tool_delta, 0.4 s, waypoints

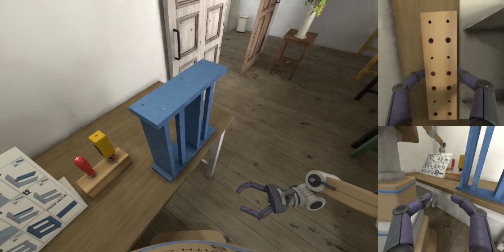R 187 562 162, -100 -1 -4, -4 -3 100, 39, tips 0 -27 146, 0 28 146. L -695 537 159, 12 98 17, 79 0 -61, 52, tips 0 35 145, 0 -34 146. Base. Camera 634, 0 75 66, 100 0 0

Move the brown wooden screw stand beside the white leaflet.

R500500499500500500499i500500500 L501500499500500500485t500461484i500555472 B437552498
